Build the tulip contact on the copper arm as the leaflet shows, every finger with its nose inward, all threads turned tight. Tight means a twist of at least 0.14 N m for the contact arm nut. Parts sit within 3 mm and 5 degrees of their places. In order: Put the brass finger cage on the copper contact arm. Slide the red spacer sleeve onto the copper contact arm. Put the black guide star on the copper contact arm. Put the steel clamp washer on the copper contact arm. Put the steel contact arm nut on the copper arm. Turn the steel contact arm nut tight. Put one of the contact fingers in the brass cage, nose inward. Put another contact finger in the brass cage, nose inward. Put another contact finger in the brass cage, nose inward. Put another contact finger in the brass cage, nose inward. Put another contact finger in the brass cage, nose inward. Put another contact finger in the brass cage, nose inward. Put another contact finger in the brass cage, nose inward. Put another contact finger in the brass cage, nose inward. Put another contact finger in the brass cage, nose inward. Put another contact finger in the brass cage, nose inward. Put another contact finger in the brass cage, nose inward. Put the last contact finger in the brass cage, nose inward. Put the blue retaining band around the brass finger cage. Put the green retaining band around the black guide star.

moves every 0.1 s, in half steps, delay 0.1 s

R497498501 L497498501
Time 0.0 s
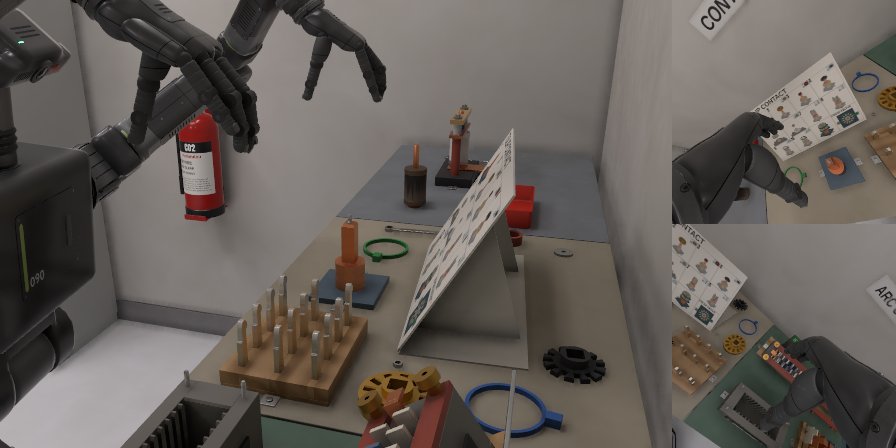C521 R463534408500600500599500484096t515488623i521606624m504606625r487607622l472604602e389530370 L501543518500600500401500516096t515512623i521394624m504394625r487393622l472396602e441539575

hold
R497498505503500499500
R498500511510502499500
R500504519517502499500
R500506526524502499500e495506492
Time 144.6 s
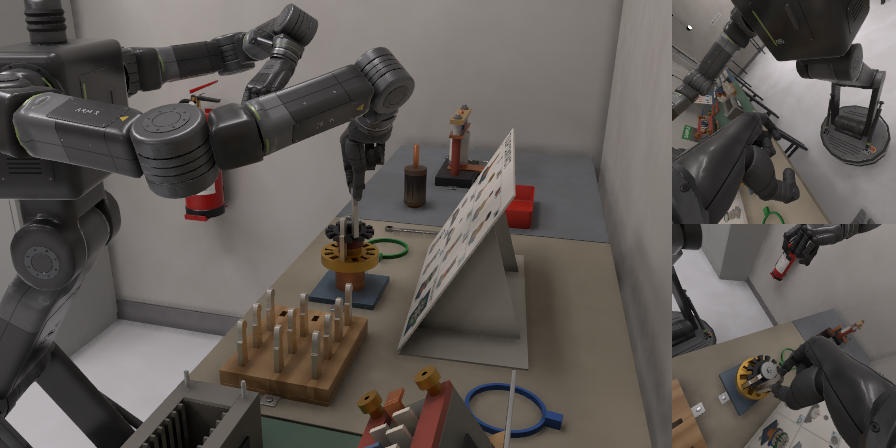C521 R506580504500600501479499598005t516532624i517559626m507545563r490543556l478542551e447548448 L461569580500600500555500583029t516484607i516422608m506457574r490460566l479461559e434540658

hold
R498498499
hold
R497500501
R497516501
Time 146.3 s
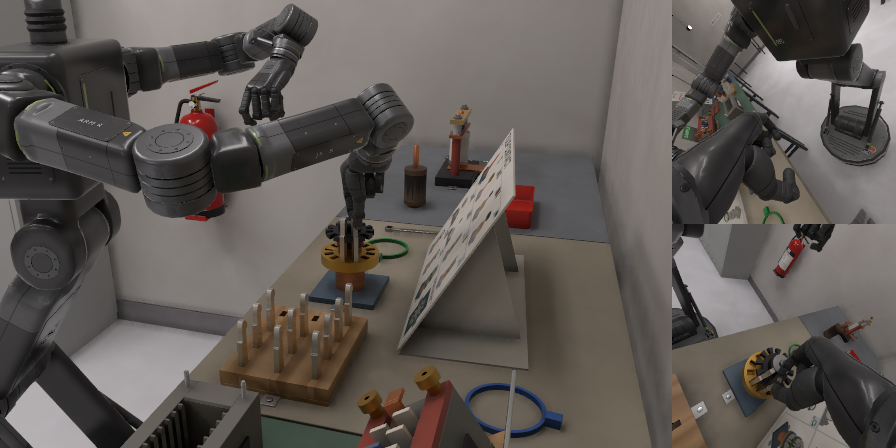C521 R506593504500600501479499598009t516530624i517561626m507545563r490543556l478542551e446555448 L461569580500600500555500583029t516484607i516422608m506457574r490460566l479461559e434540658

Rt500501500i500502500m500499502r500499502l500499501
Rt499501500i499501499m500499506r500498504l500499503
R497496501t499498500i499503499r500499503l501497504
R497480501t499498500i499502500r500499506l501498505e502486501
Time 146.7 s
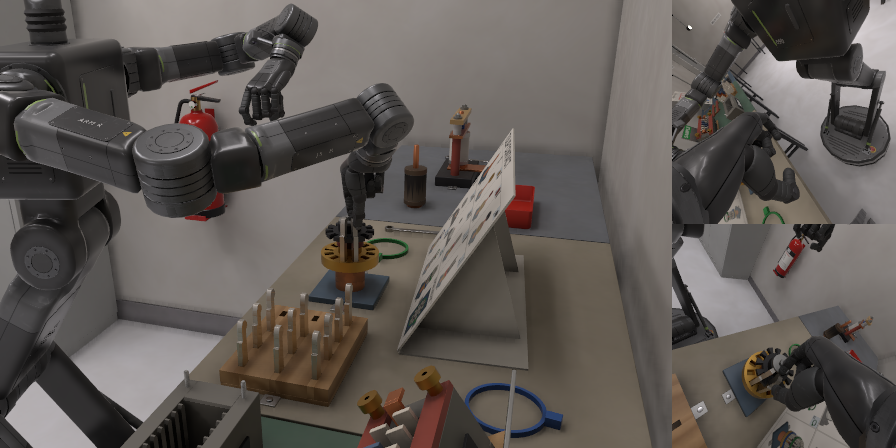C521 R506593504500600501479499598009t516530624i516564625m507544567r490541559l478541553e446555448 L461569580500600500555500583029t516484607i516422608m506457574r490460566l479461559e434540658

R497464498500504500500m500500502l500499502e501478496
R498452496500530500500m500500502r500499504l500500502e487482472
R496452495500560500500m500500502l500500502e473484446
R497450491500580500500m500500502r500500502
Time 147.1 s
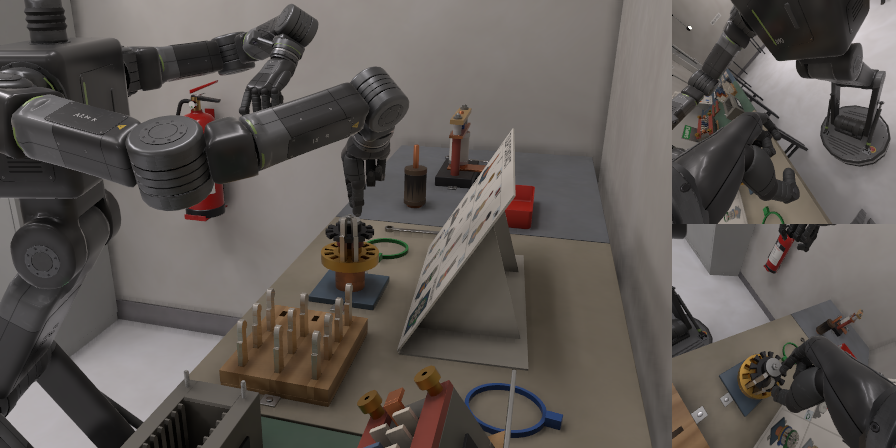C521 R506585504500600501493499600012t515528624i516566626m507544570r490540564l478539556e446552446 L461569580500600500555500583029t516484607i516422608m506457574r490460566l479461559e434539658

R494456487500588500500m500500502l500500502
R495464482501592498500m499500502
R494478477500592500500m499500502l501500502
R493490471500592500500m500500502
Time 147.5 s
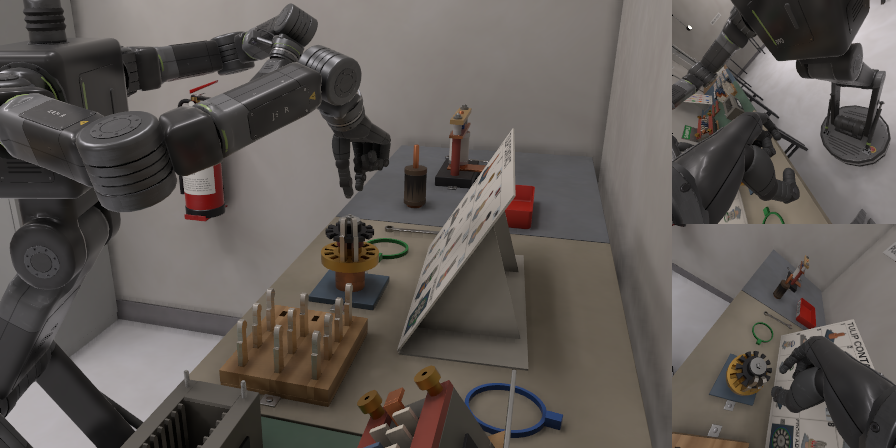C521 R506577501501600500555499584012t515528624i516566626m506544573r490540566l478539559e437547433 L460569580500600500555500583029t516484607i516422608m506457574r490460566l479461559e434539658

R493502467502594501500e474480471
R494508462502596501500e483482482
R493512460500594500500e494490494
R493516460500592500500e506496506
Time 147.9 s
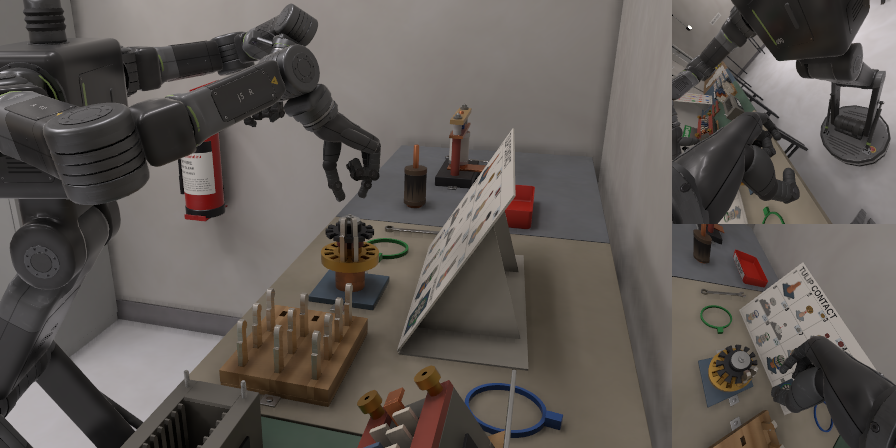C521 R504578494501600500595499531012t515528624i516566626m506544574r490540566l479539560e431543426 L460569580500600500555500583029t516484607i516422608m506457574r490460566l479461559e434539658

R493516460500594500500e515500514
R496522459499594502500e524500525
R496526459499594502500e528506530
R497526457500594500500e533508538
